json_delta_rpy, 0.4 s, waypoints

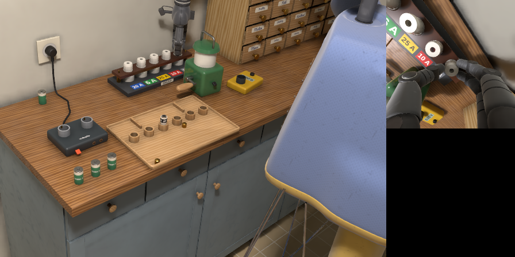R 767 -281 952, 1 0 -100, 53 -85 0, 26, tips 0 -25 177, 15 23 178, -15 24 178. Camera -201 1221 1817, 41 -71 -57, -83 -55 9

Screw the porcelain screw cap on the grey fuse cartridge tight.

{"arm": {"position": {"x": 2.0, "y": -0.2, "z": -0.7}, "rotation": {"roll": 0.1, "pitch": 0.2, "yaw": -45.6}, "grip": 0.05, "thumb": {"thumb_x": 0.0, "thumb_y": 18.2, "thumb_z": -7.1}, "index": {"index_x": 0.0, "index_y": -12.2, "index_z": -4.1}, "middle": {"middle_x": 0.0, "middle_y": -14.9, "middle_z": -4.9}}}
